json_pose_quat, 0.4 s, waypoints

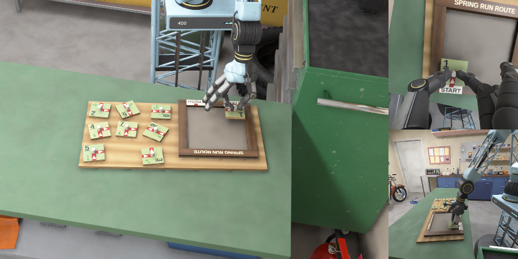R 610 102 77, 27 -4 -96, -2 -100 4, 9, tips 0 -16 176, 30 110 169, 0 16 179, -30 109 168. Base. Camera 1871 -282 1320, -67 13 -73, 11 99 7
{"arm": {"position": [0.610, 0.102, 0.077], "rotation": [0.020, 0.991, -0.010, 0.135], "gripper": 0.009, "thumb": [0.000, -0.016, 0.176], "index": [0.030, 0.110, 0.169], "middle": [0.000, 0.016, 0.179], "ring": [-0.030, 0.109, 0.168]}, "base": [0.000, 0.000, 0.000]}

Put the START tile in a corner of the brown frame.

{"arm": {"position": [0.610, 0.101, 0.066], "rotation": [0.019, 0.991, -0.010, 0.134], "gripper": 0.000, "thumb": [0.000, -0.013, 0.175], "middle": [0.000, 0.010, 0.176]}}
